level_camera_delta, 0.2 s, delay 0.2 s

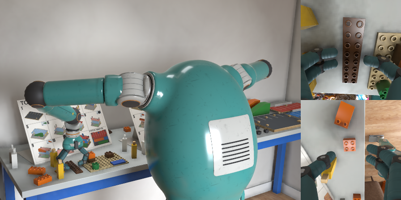R 254 640 1825, 0 100 0, 50 0 -87, 58, tips 0 -38 146, 12 37 146, -12 37 147. L -316 711 1557, 0 100 2, 83 -1 56, 42, tips 0 30 129, 12 -29 131, -12 -30 131. Base. Camera 714, 1 25 97, 100 -3 0

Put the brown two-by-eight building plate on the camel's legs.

R499500501500500500501t500500500i500500501m500500500 L499502499499500501491t500494501i500504500m500506499 B500500500
